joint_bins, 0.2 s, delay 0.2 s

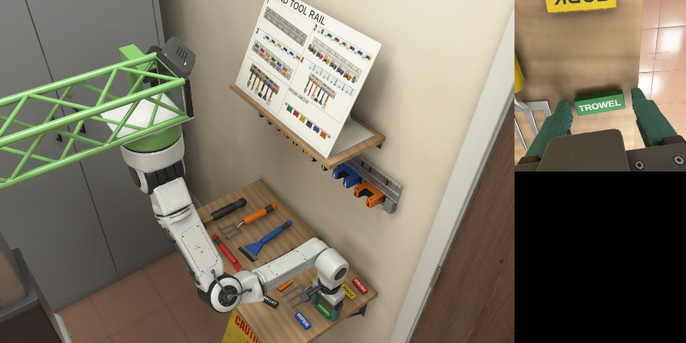R joints -91 -32 88 87 32 -87 -6, 696 -274 22, -1 0 -100, 13 -99 0, 74. Torso joints 594. Base. Camera 54 -841 1375, 41 61 -68, 83 -56 0

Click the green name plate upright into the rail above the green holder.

128 128 128 129 128 128 128 92 128 128 128 128
